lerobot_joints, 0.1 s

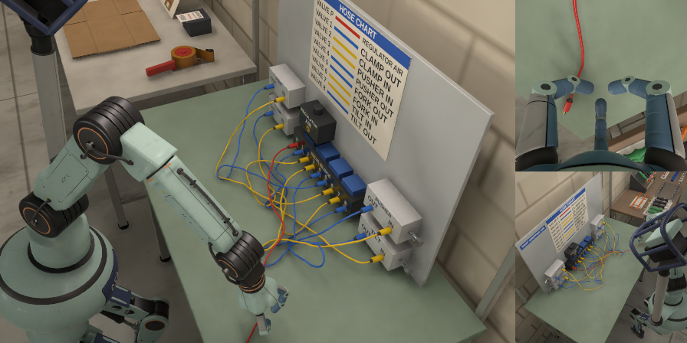R joints 27 22 101 19 37 -10, 475 -219 62, 23 2 -97, 84 -51 19, 24, tips 0 -20 132, 17 10 133, -17 10 133. Torso joints 221. Base. Camera 447 -811 1105, 1 72 -70, 100 -2 0
{"j1.pos": 27.4, "j2.pos": 22.5, "j3.pos": 101.4, "j4.pos": 18.9, "j5.pos": 37.4, "j6.pos": -10.4, "grip.pos": 17, "thumb_x.pos": 0.0, "thumb_y.pos": -20.1, "thumb_z.pos": 132.5, "index_x.pos": 17.2, "index_y.pos": 9.8, "index_z.pos": 132.6, "middle_x.pos": -17.4, "middle_y.pos": 9.5, "middle_z.pos": 132.8, "t1.pos": 220.9, "forward.pos": 0.0, "left.pos": 0.0, "turn_left.pos": 0.0}

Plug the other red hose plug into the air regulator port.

{"j1.pos": 29.0, "j2.pos": 18.8, "j3.pos": 108.2, "j4.pos": 29.3, "j5.pos": 29.1, "j6.pos": -8.1, "grip.pos": 14, "thumb_x.pos": 0.0, "thumb_y.pos": -20.1, "thumb_z.pos": 131.4, "index_x.pos": 14.9, "index_y.pos": 8.3, "index_z.pos": 130.8, "middle_x.pos": -15.4, "middle_y.pos": 8.5, "middle_z.pos": 131.8, "t1.pos": 220.9, "forward.pos": 0.0, "left.pos": 0.0, "turn_left.pos": 0.0}
